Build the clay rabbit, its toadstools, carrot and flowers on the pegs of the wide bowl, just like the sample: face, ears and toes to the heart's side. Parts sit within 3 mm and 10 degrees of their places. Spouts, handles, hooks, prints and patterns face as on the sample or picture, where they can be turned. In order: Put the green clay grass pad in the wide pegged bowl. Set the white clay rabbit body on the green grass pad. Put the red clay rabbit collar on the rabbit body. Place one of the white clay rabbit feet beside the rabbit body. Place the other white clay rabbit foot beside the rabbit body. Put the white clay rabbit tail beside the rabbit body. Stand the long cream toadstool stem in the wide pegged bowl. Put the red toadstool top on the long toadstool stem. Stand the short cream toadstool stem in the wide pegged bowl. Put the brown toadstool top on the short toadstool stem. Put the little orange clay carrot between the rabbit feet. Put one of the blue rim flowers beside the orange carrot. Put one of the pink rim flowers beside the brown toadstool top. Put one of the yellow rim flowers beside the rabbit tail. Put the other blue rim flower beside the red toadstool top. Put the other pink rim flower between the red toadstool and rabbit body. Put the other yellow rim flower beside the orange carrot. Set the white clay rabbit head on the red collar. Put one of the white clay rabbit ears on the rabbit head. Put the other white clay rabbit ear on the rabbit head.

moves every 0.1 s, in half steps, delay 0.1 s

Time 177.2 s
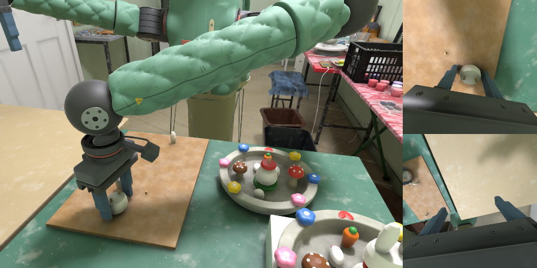C531 R386528395500600500403500526110e325499502 L457595344500600500462500408057e569505393

L504496502498500499482
hold
hold
hold
L501494503
L501484503500500500493
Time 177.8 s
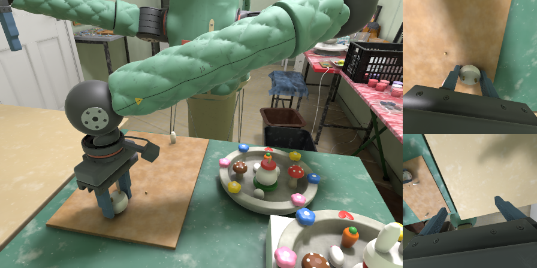C531 R386528395500600500403500526110e325499502 L457595344500600500462500408045e569504394

L506472502
L526464506499504502500
L547464513499512502500
L560470516502522501500e547494506
L567476517503532499500
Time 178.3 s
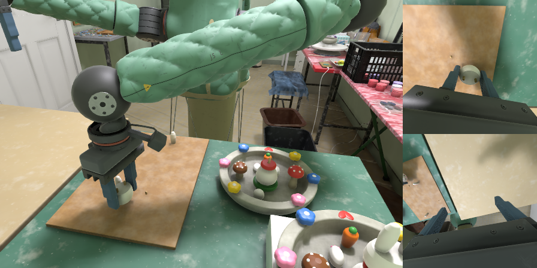C531 R386528395500600500403500526110e325499502 L463588346500600499456499410045e579500395

L567480517500536500500
L569482517500538500500
L567482517500538500500
L569482517501538498500e551504512
L569482517501538498500e552502515
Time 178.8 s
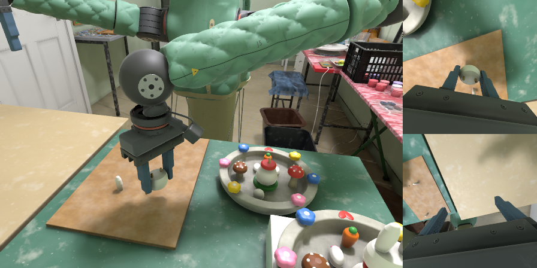C531 R386528395500600500403500526110e325499503 L481584350500600500428499431045e597499399

L566482518500536500500e552506515
L569484517500538500500e554510516
L569484517500538500500
L569482517500538500500
L567482517500538500500
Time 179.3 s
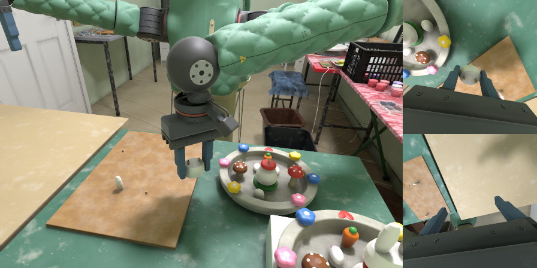C531 R386528395500600500403500526110e325500503 L499580355500600499408499460045e615500406

L567482517501538498500
L569482517501538498500e549508522
L567482517500538500500e548508524
L566482518500538500500e548508526
L570482518500538500500
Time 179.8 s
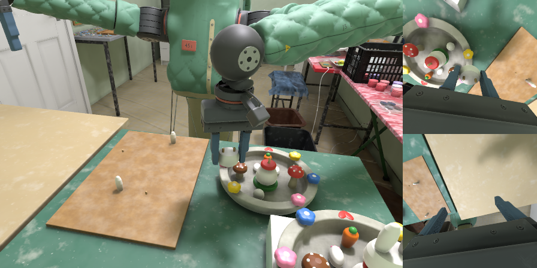C531 R386528395500600500403500526110e325500503 L517576359500600499400500495045e632502414

L569482517501536498500
L567488517501532498500
L562494517500528500500
L549502513500518500500
L530508510500510500500
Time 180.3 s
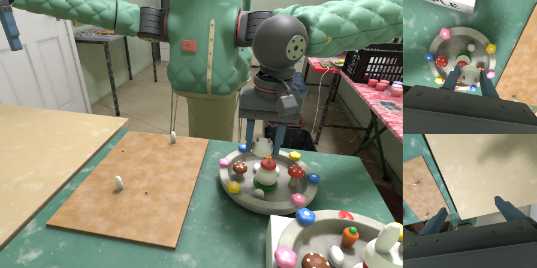C531 R386528395500600500403500526110e325500502 L534573363500600499403500525045e646506424

L513508505e495504496
Le490496494
L499496502
L499494502500500500500
L499496502
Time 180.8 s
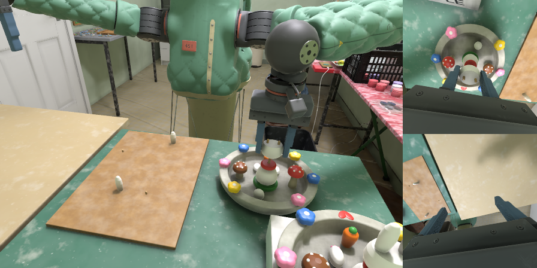C531 R386528394500600500403500526110e325500502 L537575364500600500404500527045e647506425

L499500502
L498502499
L498504499
L499506502
L499506502
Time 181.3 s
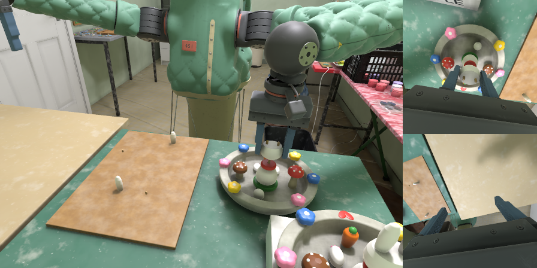C531 R386528394500600500403500526110e325500502 L536576363500600500404500527045e647506424

L501506503
L501508503
L501508503
L501506503
L501506503
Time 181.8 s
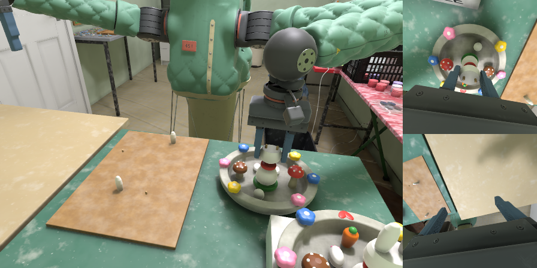C531 R386528395500600500403500526110e325500502 L536579363500600500404500527045e647507424

hold
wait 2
L499498502500500500510
L499498502500500500509
hold
L501498503
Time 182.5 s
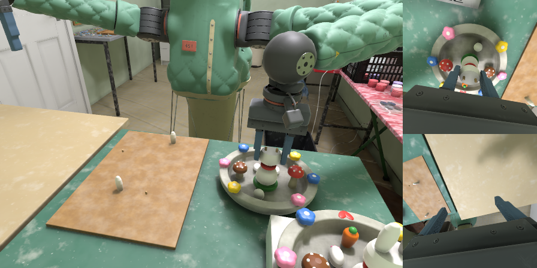C531 R386528395500600500403500526110e325500502 L536580363500600500404500527054e647508424

L501490503
L501478503
L498458504500498500500
L495436507500494500500
L485434511500490500500e481472492
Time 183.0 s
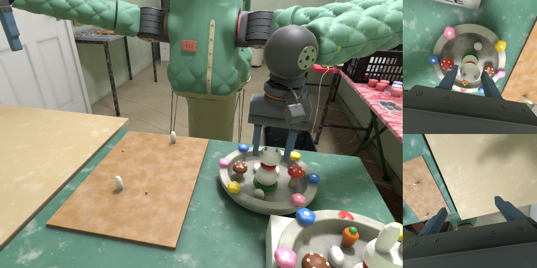C531 R386528394500600500403500526110e325500502 L536574364500600500404500526054e647505425

L474454522500488500500
L458482533500484500474
L442508547500478500500
L430520555500474500500e449486466
L424524560500472500500
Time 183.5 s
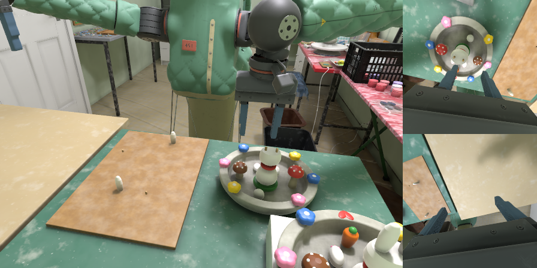C531 R386528395500600500403500526110e325500502 L525568372500600499401500511038e640500421

L420526562502472501500
L421528565502472501500
L422526563500472500500e428488460
L422526563500470500500e423486460
L420524562499470502500e421492461
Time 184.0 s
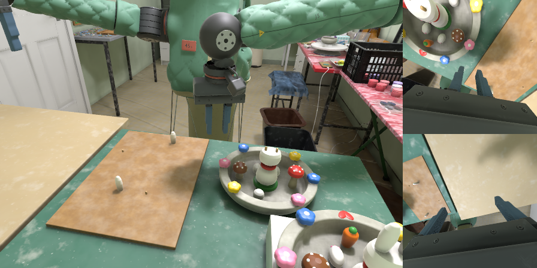C531 R386528394500600500403500526110e325500502 L504576388501600500401501484028e624496411

L423526561499472502500e421500461
L426524560500474500500e418500462
L426526558502476501500e415498465
L442520547501482503500
L460514535499490502500
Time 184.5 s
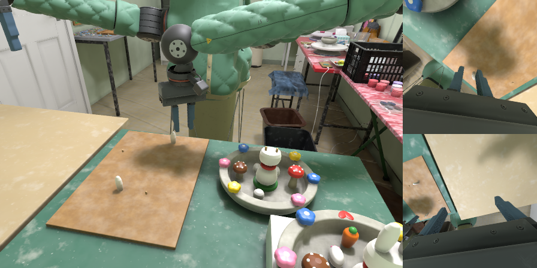C531 R386529395500600500403500526110e325500502 L484584404501600500408501461028e604494403

L479504520499496502500
L494500508
L501498503
L502498501500500500500
hold
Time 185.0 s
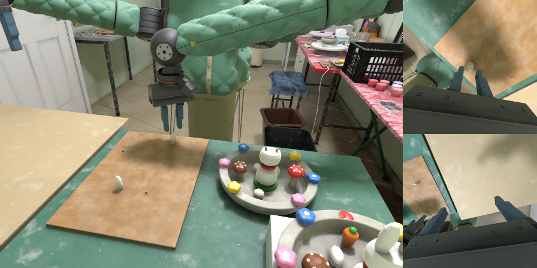C531 R386528395500600500403500526110e325500502 L479585407500600500409500458028e600494402

L501504503
L502516501
L502526501
L502530501
L502530501
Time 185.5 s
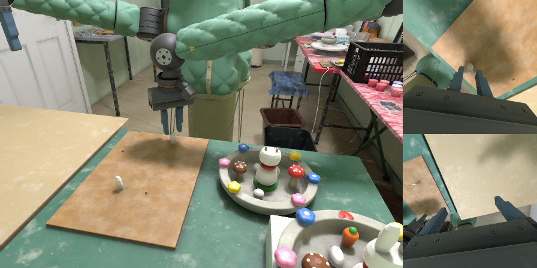C531 R386528395500600500403500526110e325500502 L479590407500600500409500458028e599497401

L502522501e486514492
L502512501
hold
hold
L502498501500500500482
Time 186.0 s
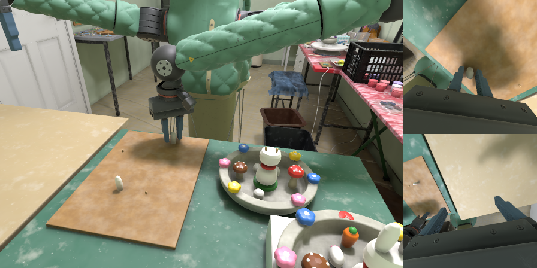C531 R386528395500600500403500526110e325499502 L479594407500600500409500458028e598498400

hold
hold
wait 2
L503496503500500500494
hold
L502498501
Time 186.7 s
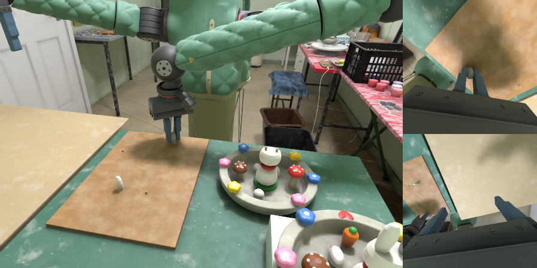C531 R386528395500600500403500526110e325499502 L479594407500600500409500458015e598498400

L502498501
L502496501
L502486501
L504474500
L520462489500504500500
L538456475500508500500
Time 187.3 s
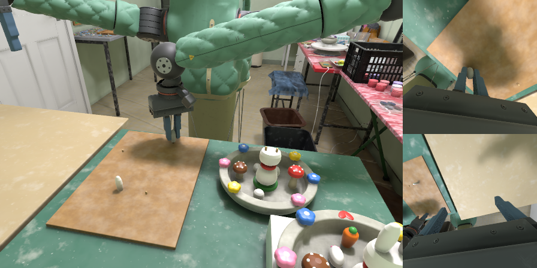C531 R386528395500600500403500526110e325499502 L479591407500600500409500458015e601496402

L558456459500518500500e561500521
L571460447500526500500e567502525
L578460441500530500500
L579462439500532500500
L578464441500532500500
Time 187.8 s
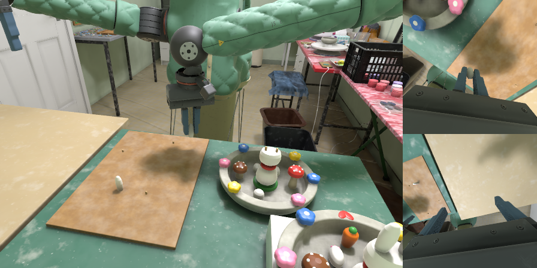C531 R386528395500600500403500526110e325500502 L496580393500600500402500478015e621497410

L580464442500532500500e560512529
L580462442498532499500e557510530
L581462440498534499500e551510529
L581462440500534500500e543512526
L580464442501532498500
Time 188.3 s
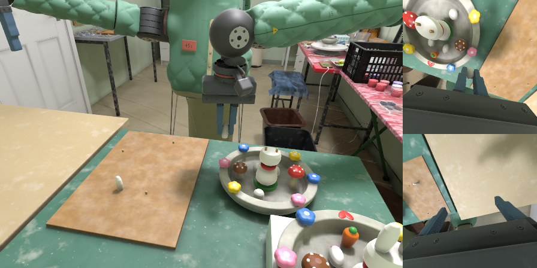C531 R386528395500600500403500526110e325500502 L517571377500600500400500508015e638499419

L574470446499528497500
L565478453498522499500
L543492468500512500500
L524504484500506500500
L509506495
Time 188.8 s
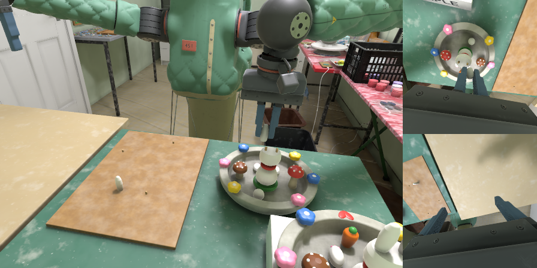C531 R386528395500600500403500526110e325500502 L533566365500600501404500527015e645503424

hold
hold
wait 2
L499498502
L497498503
hold
